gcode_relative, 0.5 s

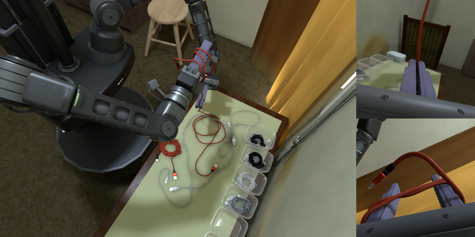R 515 120 508, -7 99 14, 18 -13 98, 59. L 522 119 228, 29 -96 0, -96 -29 0, 3. Camera 719 -361 1045, -25 41 -87, 86 52 0

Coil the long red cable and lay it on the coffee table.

T1 G91 G1 X7.0 Y0.8 Z0.3 A-0.1 B0.1 C-11.7 S59.5
T2 G91 G1 X5.0 Y6.2 Z72.3 A10.2 B-22.7 C11.1 S0.0
